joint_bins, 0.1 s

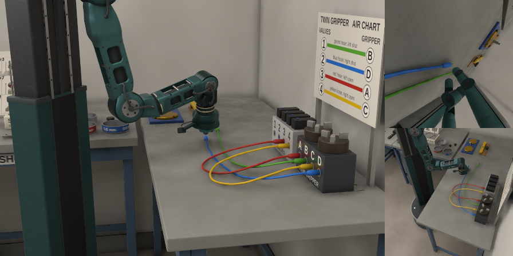R joints -51 5 102 12 -101 -59, 231 382 48, -31 74 -60, -23 56 80, 31, tips 0 35 135, 15 9 162, -16 9 162. Torso joints 722. Base. Camera 909 -1158 526, -41 87 -27, 90 43 -1

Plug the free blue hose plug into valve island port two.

127 127 124 127 134 128 53 128 128 128 128 128 128 128 128 128 128 128 128 128
